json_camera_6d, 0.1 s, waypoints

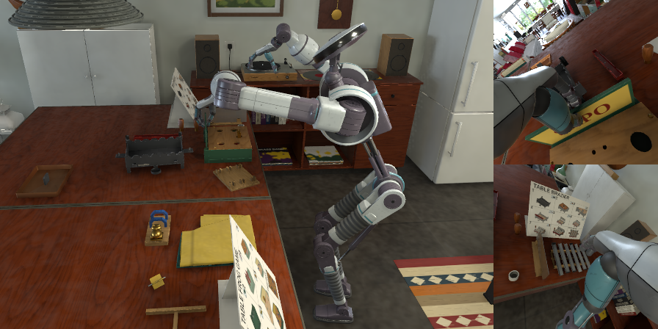R 93 -555 2470, -1 89 46, -83 -26 48, 119, tips 22 -30 142, 30 146 143, 6 147 144. L -217 -217 2196, -5 88 47, 99 0 11, 2, tips 21 -44 153, 33 -67 155, 9 -67 154. Base. Camera 1069, 1 -88 -47
{"right": {"position": [0.093, -0.555, 2.470], "rotation": [-0.551, 0.379, -0.743, -0.834, -0.262, 0.485], "gripper": 0.119, "thumb": [0.022, -0.030, 0.142], "index": [0.030, 0.146, 0.143], "middle": [0.006, 0.147, 0.144]}, "left": {"position": [-0.217, -0.217, 2.196], "rotation": [-0.097, -0.469, 0.878, 0.994, -0.002, 0.108], "gripper": 0.002, "thumb": [0.021, -0.044, 0.153], "index": [0.033, -0.067, 0.155], "middle": [0.009, -0.067, 0.154]}, "base": [0.000, 0.000, 0.000]}

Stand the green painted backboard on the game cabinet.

{"right": {"position": [0.093, -0.555, 2.470], "rotation": [-0.540, 0.382, -0.750, -0.841, -0.251, 0.478], "gripper": 0.119, "thumb": [0.022, -0.030, 0.142], "index": [0.030, 0.146, 0.143], "middle": [0.006, 0.147, 0.143]}, "left": {"position": [-0.217, -0.212, 2.199], "rotation": [-0.097, -0.469, 0.878, 0.994, -0.003, 0.108], "gripper": 0.000, "thumb": [0.026, -0.068, 0.144], "index": [0.031, -0.055, 0.149], "middle": [0.008, -0.056, 0.148]}, "base": [0.000, 0.000, 0.000]}
